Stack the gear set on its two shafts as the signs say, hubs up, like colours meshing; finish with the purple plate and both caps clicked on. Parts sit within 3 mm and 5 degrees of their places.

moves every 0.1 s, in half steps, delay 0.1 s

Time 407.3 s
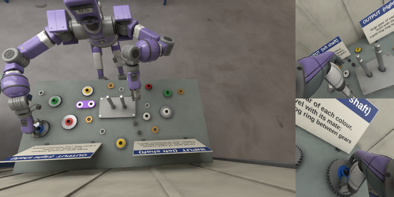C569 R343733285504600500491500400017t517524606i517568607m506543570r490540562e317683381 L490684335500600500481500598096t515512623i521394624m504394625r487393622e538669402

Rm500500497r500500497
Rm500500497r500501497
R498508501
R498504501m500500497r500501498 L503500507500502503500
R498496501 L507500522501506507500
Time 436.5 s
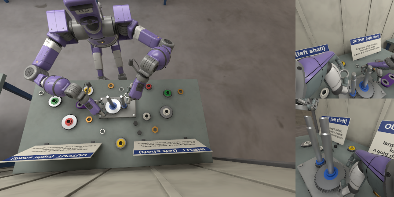C569 R444721317544587520542500409029t516517607i516577608m506543574r490540566e345693360 L481679323452587504508500600016t517475607i517433608m506455563r490457555e538675402

L494500499
L497502500
hold
hold
hold
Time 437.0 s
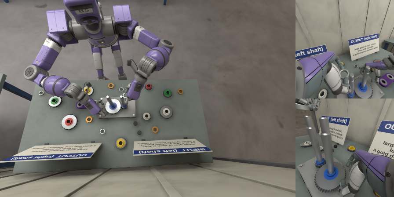C569 R444721317544587520542500409029t516517607i516577608m506543574r490540566e345693360 L480679323451587504508500600016t517475607i517433608m506455563r490457555e538675402

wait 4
L486500501
L473502501
L466504502500502500500
L471506502
L481514502
L493522501
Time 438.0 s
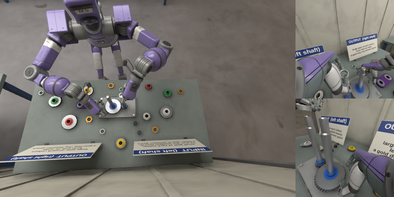C569 R444721317544587520542500409029t516517607i516577608m506543574r490540566e345693360 L473680323451587504509500600016t517475607i517433608m506455563r490457555e536676400

L500528500
L502528499
L500528500e506504508
L500526500e506504508
L501526502
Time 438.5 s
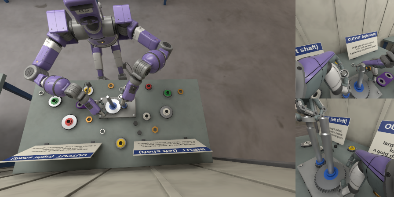C569 R444721317544587520542500409029t516517607i516577608m506543574r490540566e345693360 L473687323451587504509500600016t517475607i517433608m506455563r490457555e537678401

L500528500
L500536500
L500546500
L500558500
L500564500
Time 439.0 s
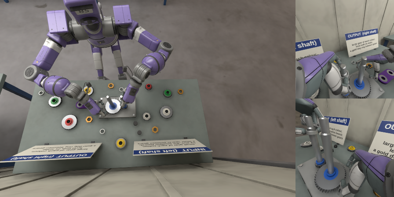C569 R444721317544587520542500409029t516517607i516577608m506543574r490540566e345693360 L473697323451587504509500600016t517475607i517433608m506455563r490457555e539684404

L500566500
L500568500
L500568500
L500566500
L500564500e500518510
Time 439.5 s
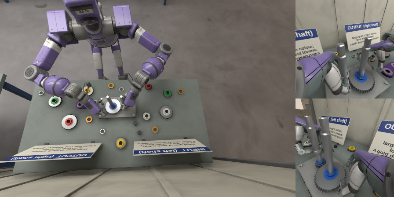C569 R444721317544587520542500409029t516517607i516577608m506543574r490540566e345693360 L473712323451587504509500600016t517475607i517433608m506455563r490457555e539690406

L501558502t500493497i502510496
L503536500t500496498i501507497
L500516500t500498498i501506498
Lt499497498
Lt499496498i501507497
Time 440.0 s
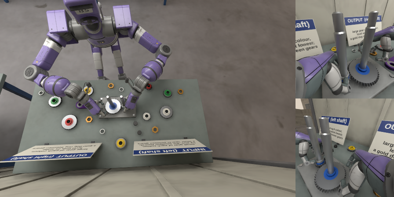C569 R444721317544587520542500409029t516517607i516577608m506543574r490540566e345693360 L473724323451587504509500600016t518475607i517433608m506455563r490457555e539693408

Lt499498499i500504499
L500500500t500499500i500502500
Lt500501500i500499500
L500498500t500502500i500499500
L504496499t500502500i500498500
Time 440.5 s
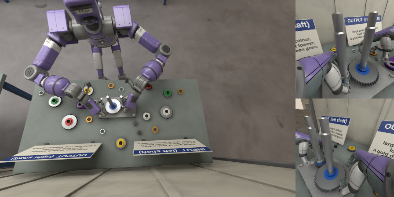C569 R444721317544587520542500409029t516517607i516577608m506543574r490540566e345693360 L473723323451587504509500600017t518476607i517433608m506455563r490457555e539693408

L520482497t500503500i500498500
L542468495t499505500i499494500m500501502r500501502
L557470495i499493499m500501505r500501505
L565480494m500500506r500501506
L543492496m500500506r500501506
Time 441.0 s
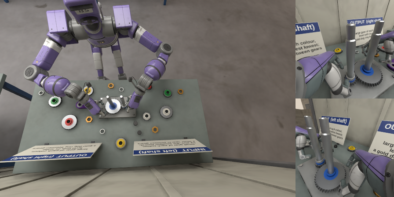C569 R444721317544587520542500409029t516517607i516577608m506543574r490540566e345693360 L480719322451587504509500600025t517481607i516426608m506456565r490458558e541691410

L519498498t499500499m500500506r500501505
L503500500m500501505r500501504
hold
R496500498t499497502i499503502
R472502484t499496504i499504504
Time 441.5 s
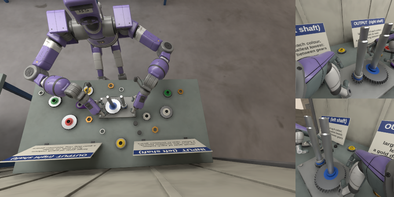C569 R444721317544587520542500409030t516516607i516578608m506543574r490540566e344693360 L486718322451587504509500600026t516482606i516424607m506456574r490460566e542690412

R444506468
R418508455
R406508450
R401506446
R402508445
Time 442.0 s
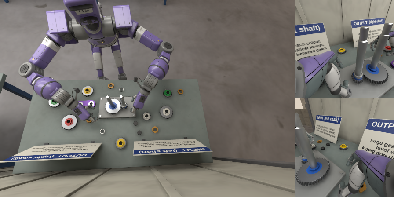C569 R427722307544587520542500409035t515512611i515581611m506543574r490540566e337692364 L486718322451587504509500600026t516482606i516424607m506456574r490460566e542690412

R416508452
R426508459
R456504477e491492505
R483502491
hold
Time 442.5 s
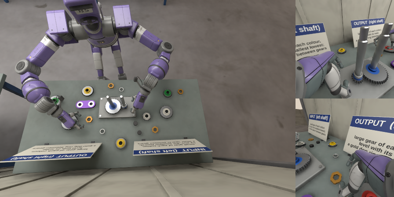C569 R410724298544587521542500409035t515513611i515581611m506543574r490540566e331691368 L486718322451587504509500600026t516482606i516424607m506456574r490460566e542690412

hold
hold
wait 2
R519518508
R537536517
R545550521
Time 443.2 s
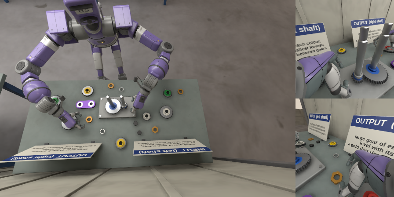C569 R412726299544587520542500409035t515513611i515581612m506543574r490540566e332691368 L486718322451587504509500600026t516482606i516424607m506456574r490460566e542690412

R534548517
R520542509
R508534504500502500500
R501520502
R498514501501500502500t499500501
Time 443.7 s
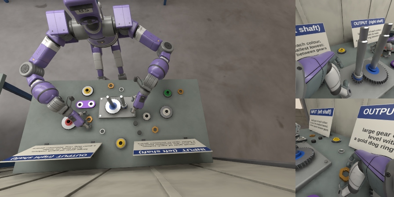C569 R418735301545587520542499409034t516513610i516581611m506543574r490540566e334696368 L486717322451587504509500600026t516482606i516424607m506456574r490460566e542690412

R498514501i499500501
hold
Rt499503497i500497497
Rt500508496i501492496
Rt500512497i501488497
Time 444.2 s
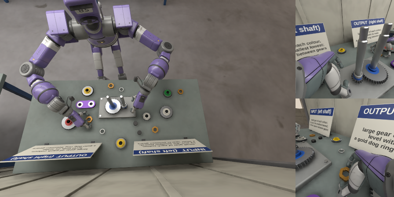C569 R418736302544587520542500409030t517516607i516577608m506543574r490540566e334696368 L486718322451587504509500600026t516482606i516424607m506456574r490460566e542690412

Rt500511499i501489500
Rt499501500i500499500
Rt499506498i501494497m500500498r500500498
Rt500512496i502489495m500500497r500500497
Rt500514496i502487495m500500497r500500497
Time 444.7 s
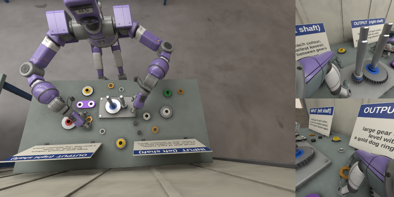C569 R418736302544587520542500409024t518520606i517573607m506543572r490540564e334696368 L486718322451587504509500600026t516482606i516424607m506456574r490460566e542690412

Ri502486495m500500497r500500497
Rt500514496m500500497r500500497
Rm500500497r500500497
Rm500500497r500501497
hold
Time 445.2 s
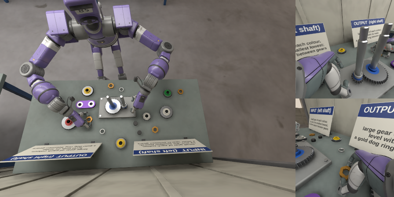C569 R418736302544587520542500409023t518520606i517572607m506544567r490541559e334696368 L486718322451587504509500600026t516482606i516424607m506456574r490460566e542690412

R500502500m500500497r500501497
R500492500
R501476502
R504454502t500512497i502488496m500501498r500501499
R508438504t500508498i501492498
R517426509t500507498i501493498r500501499
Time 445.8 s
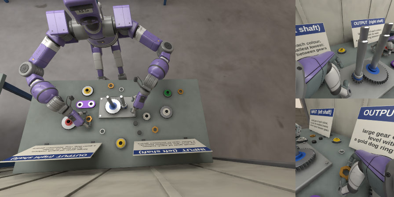C569 R418732302544588521542500409023t517520607i517572607m506544564r490542556e334695367 L486718322451587504509500600026t516482606i516424607m506456574r490460566e542690412

R527414514t500508498i501492498
R536404520t500510497i501490497
R544402523t500511497i502489496
R550400527t501513496i502487495e523452477
R551402528t501514496i502486495
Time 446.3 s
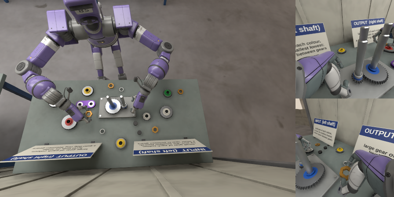C569 R426710306544588520542500409024t517520607i517573607m506545563r490543555e336687363 L486718322451587504509500600026t516482606i516424607m506456574r490460566e542690412

R552402530
R554406529
R558414531
R559428532
R556452532
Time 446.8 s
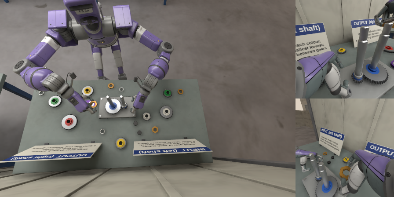C569 R439686313544588520542500409024t517520607i517572607m506545563r490543555e346674357 L486718322451587504509500600026t516482606i516424607m506456574r490460566e542690412

R551472528
R536490520
R522498511
R509500505
R505500503
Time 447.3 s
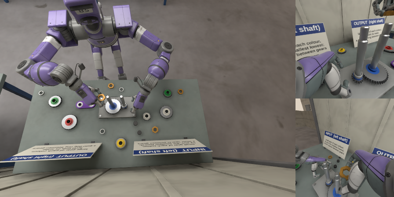C569 R450679320544588520542500409024t517520607i517572607m506545563r490543555e354670354 L486718322451587504509500600026t516482606i516424607m506456574r490460566e542690412

hold
hold
R500500500
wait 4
R512502506
R524506511
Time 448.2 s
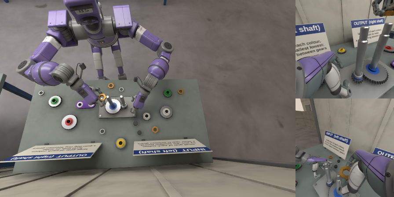C569 R451679320544587521542500409024t517520607i517572607m506545563r490543555e354670354 L486718322451587504509500600026t516482606i516424607m506456574r490460566e542690412

R530506515
R528508513
R517514509
R505522503
R500526500
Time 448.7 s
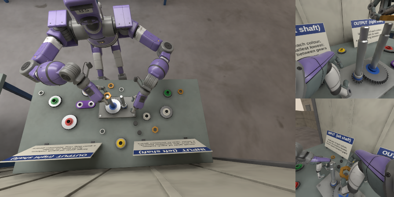C569 R457682323544588520542500409024t517520607i517572607m506545563r490543555e358670353 L486718322451587504509500600026t516482606i516424607m506456574r490460566e542690412

R500526500
R500526500
R500526500
R500528500
R500528500
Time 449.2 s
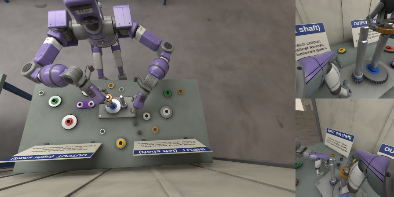C569 R457689323544588521542500409024t517520607i517572607m506545563r490543555e357674353 L486718322451587504509500600026t516482606i516424607m506456574r490460566e542690412

R500538500
R500548500t502515496
R500558500
R500564500
R500568500
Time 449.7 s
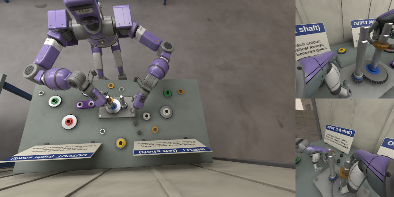C569 R457702323544588521542500409024t517520607i517572607m506545563r490543555e355682354 L486718322451587504509500600026t516482606i516424607m506456574r490460566e542690412

R500566500
R500566500e491528507
R500566500
R500564500
R500556500
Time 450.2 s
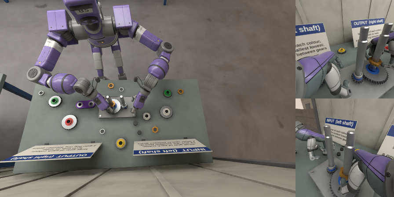C569 R457718323544588521542500409024t517520607i517572607m506545563r490543555e353688355 L486718322451587504509500600026t516482606i516424607m506456574r490460566e542690412

R500536500
R500514500
hold
hold
Rt500507498i501493498
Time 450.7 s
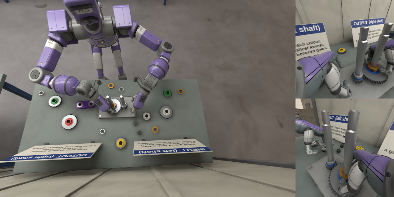C569 R457724323544587520542500409024t518520607i517572607m506545563r490543555e353692356 L486718322451587504509500600026t516482606i516424607m506456574r490460566e542690412

R500500500t499500500i500499500
Rt500499500i500501500
R497496500t500498500i500502500
R481482492t499498500i500502500
R462468482t499497500i500502500
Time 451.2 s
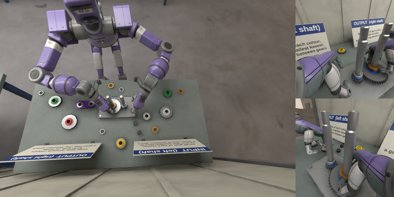C569 R456723323544588521542500409027t518518607i516575608m506545563r490543555e353692356 L486718322451587504509500600026t516482606i516424607m506456574r490460566e542690412

R446470474t498494504i498507504m500499504r500498504
R440482473m500498507r500499505
R459490481i499504503m500499507r500499505
R484496492t499499501m500500506r500499506
Rm500501504r500499505
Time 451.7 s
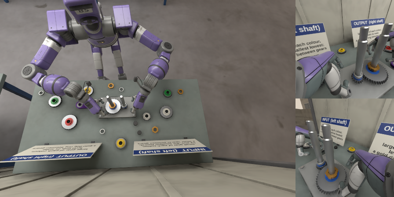C569 R445718317544587520542500409036t516512611i515582612m506543571r490541562e344689359 L486718322451587504509500600026t516482606i516424607m506456574r490460566e542690412

Rm500501503r500499504
R496500498t501504496i501497496
R473502491498502504500t500503500i500497500m500500501
R444502481496504511500t500507499i501493499m500500498r500500499
R419502472494504515500t500502498i500497498m500500501r500500501
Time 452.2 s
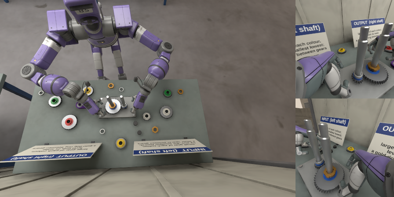C569 R440718316541589519541500409030t515516610i515578611m506544573r490540566e342688360 L486718322451587504509500600026t516482606i516424607m506456574r490460566e542690412

R405502468492504519500t500504499i500497499m500500499r500500499
R401502466492506519500t501508498i501493498m500500497r500500497
R401502466492506519500t500499499i500501499m500500501r500500501e459478525
R399502466493506521500r500500502
R397502464493506521500t500495499
